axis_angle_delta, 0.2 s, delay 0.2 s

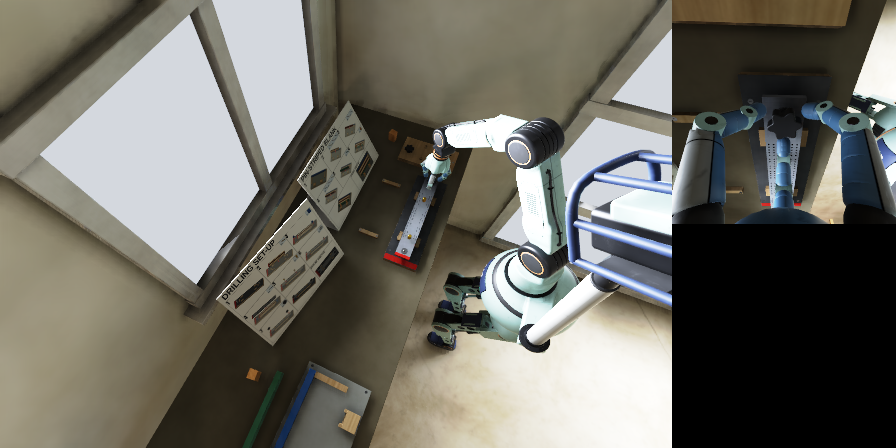R 374 -250 73, -1 1 -100, -89 46 1, 48, tips 0 -32 146, 27 16 147, -28 16 146. Base. Camera 343 646 1238, 23 -42 -88, -90 -43 -3

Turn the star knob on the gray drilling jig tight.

position: 0.0 0.0 0.0; rotation: 0.01 -0.01 1.00 43.8; gripper: 4.8; thumb: 0.0 0.0 0.0; middle: 0.0 0.0 0.0
base: 0.0 0.0 0.0
